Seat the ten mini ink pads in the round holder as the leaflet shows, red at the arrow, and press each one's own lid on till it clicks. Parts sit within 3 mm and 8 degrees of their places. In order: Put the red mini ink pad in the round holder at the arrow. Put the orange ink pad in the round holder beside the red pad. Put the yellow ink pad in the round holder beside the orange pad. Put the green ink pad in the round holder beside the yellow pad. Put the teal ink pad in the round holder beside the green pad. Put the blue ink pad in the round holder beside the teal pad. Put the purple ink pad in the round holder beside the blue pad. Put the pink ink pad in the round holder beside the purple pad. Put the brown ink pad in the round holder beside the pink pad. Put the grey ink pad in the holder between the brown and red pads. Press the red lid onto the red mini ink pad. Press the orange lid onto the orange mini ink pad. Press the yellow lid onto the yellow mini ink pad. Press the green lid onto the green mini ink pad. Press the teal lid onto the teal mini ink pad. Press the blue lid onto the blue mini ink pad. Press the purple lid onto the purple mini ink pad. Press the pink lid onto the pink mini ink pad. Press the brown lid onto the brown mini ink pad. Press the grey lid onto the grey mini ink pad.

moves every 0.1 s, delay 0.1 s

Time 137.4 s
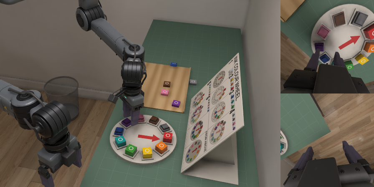C538 R449673376500600500447500415094e375622427 L496695465497600495556498417046e448622535

L522500549498492502500
L522500548498492501500
L522500549498491501500e488499495
L522500550498491502500
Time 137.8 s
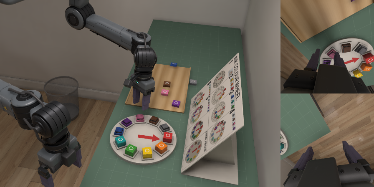C538 R449673376500600500447500415094e375622427 L505695486495599491566496425046e439622535

L523500550498492502500
L523500549498492502500
L523500550499492502500e514503476
L523500549499492502500e518502472
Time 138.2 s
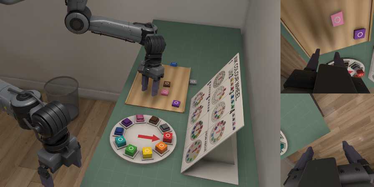C538 R449673376500600500447500415094e375622427 L515695509494599486575496434046e441623524

L523500549498492502500e524501472
L522500548498491502500e529500480
L522499549498491502500e532500491
L523499550499492502500e535499503
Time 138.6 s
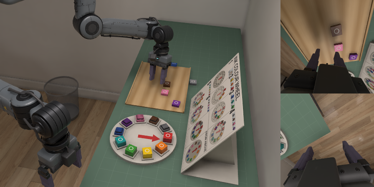C538 R449673376500600500447500415094e375622427 L524695530493598481583496445046e454622515

L524499550499492502500e535499516
L524498551499491501500e535497526
L524498550498491501500e533494533
L523499550498492502500
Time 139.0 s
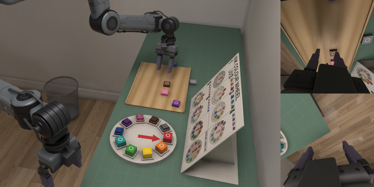C538 R449673376500600500447500415094e375622427 L533695553493597477590496456046e470621526

L523499549498492502500
L522500549498492502500
L521502546499492501500
L518504540499492501500
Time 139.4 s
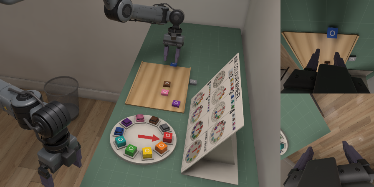C538 R449673376500600500447500415094e375622427 L543695574493596473595498468046e481615545

L513507528498493501500
L508508517499494501500
L504505508
hold
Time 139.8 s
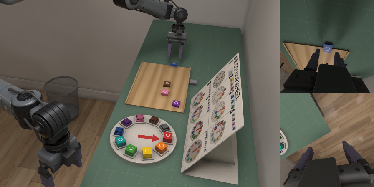C538 R449673376500600500447500415094e375622427 L547698583493595470597499476046e487608556

hold
hold
L500513496
L499524492
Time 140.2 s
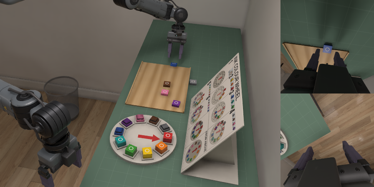C538 R449673376500600500447500415094e375622427 L547700582494595470597499476046e487608556

L498522493
L499514496
L500507498
hold
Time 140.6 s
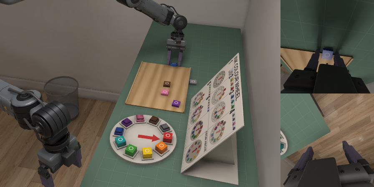C538 R449673376500600500447500415094e375622427 L546707580494595470597499476046e488607557

hold
L500500500500500500474
hold
hold
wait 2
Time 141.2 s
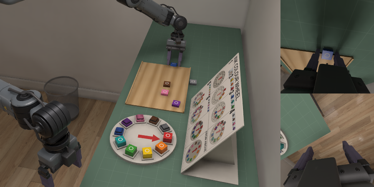C538 R449673376500600500447500415094e375622427 L547707580494595470597499476038e488607557

hold
L500501500
hold
hold
L500489500
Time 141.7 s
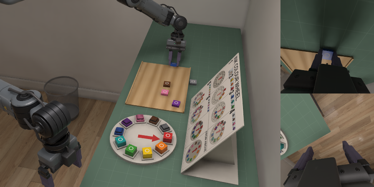C538 R449673376500600500447500415094e375622427 L547707580494595470597499476032e489606557

L499477497500501500500
L492472485500507499500
L485473471501512498500
L477483459502515498500
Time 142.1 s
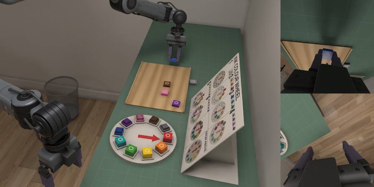C538 R449673376500600500447500415094e375622427 L544696574493596473594497467032e481614546

L474492453502516498500e479517454
L473498451501516498500e477513454
L474500451501516498500e473511454
L474501450501516498500e468508457
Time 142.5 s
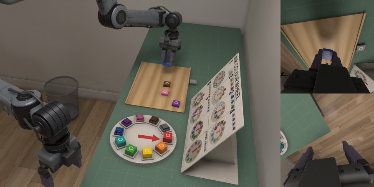C538 R449673376500600500447500415094e375622427 L533694553491597477584495445032e471621525

L474501450502516498500e464506463
L474501451502515497500e462503473
L474501451501515497500
L474501451501516497500
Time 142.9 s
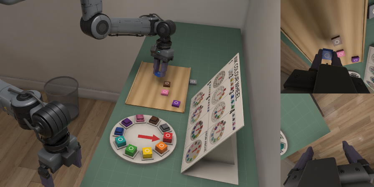C538 R449673376500600500447500415094e375622427 L521694531491598483568494427032e454622513

L475501452502516498500
L475500452502515498500
L476500452501515497500
L476501451501515497500
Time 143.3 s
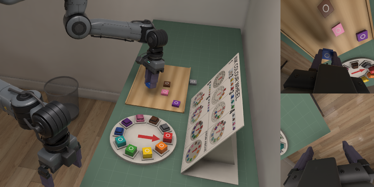C538 R449673376500600500447500415094e375622427 L511694509491599489548494413032e437622518

L475501451501515497500
L475500451501516497500
L475501452501516497500
L476501452501515497500e517500528
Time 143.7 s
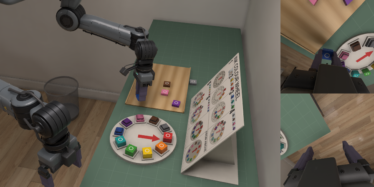C538 R449673376500600500447500415094e375622427 L500694488494600493526495404032e433621534

L476501452501515498500e525501518
L476501452502515498500e529502508
L477501452502515497500e531504499
L478503457502516497500e531504492
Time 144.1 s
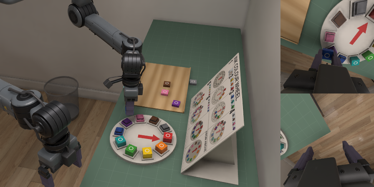C538 R449673376500600500447500415094e375622427 L489695466496600497503497400032e445622538

L481504463502515497500
L487506472501513498500
L492507482500510499500
L497505492500505499500
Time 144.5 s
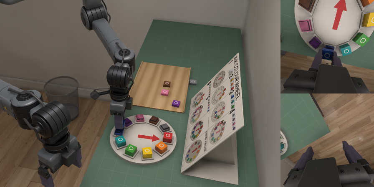C538 R449673376500600500447500415094e375622427 L482697453499600500483500401032e456622533

hold
L500500501
hold
L500500500
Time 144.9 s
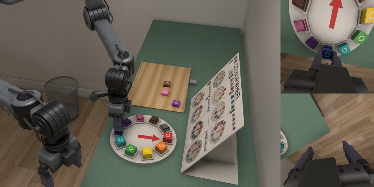C538 R449673376500600500447500415094e375622427 L482698453500600500482500402032e457622533

L500501500
L500504500
L500507501
L500507500
L500507500
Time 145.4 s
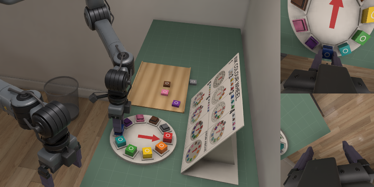C538 R449673376500600500447500415094e375622427 L482700453500600500482500402032e459622534

L500507500
L500507500
hold
hold
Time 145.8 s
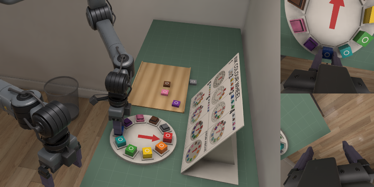C538 R449673376500600500447500415094e375622427 L482701453500600500482500402032e460622534

L500500500
L500496500
L499496500
hold
